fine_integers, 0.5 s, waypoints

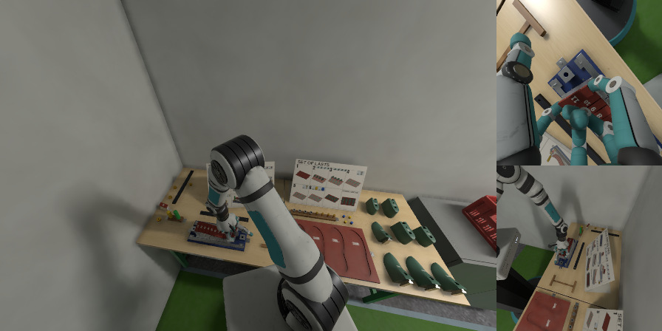R 425 161 891, -11 -21 -97, 47 85 -24, 81, tips 0 -108 138, 33 -10 147, -9 -13 117, 13 -18 90, -33 -10 148. Base. Camera 23 170 1754, 70 -17 -69, -23 -97 0
42523,16128,89057,-7680,-29727,3607,8054,0,-10760,13759,3330,-994,14737,-906,-1254,11654,1264,-1768,9026,-3336,-1015,14756,0,0,0

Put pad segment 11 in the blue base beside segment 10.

43266,16774,86934,-6098,-30074,3892,8105,0,-10706,13718,1793,-874,14194,-1018,-1424,11300,1225,-1677,9315,-1827,-881,14255,1,3,0
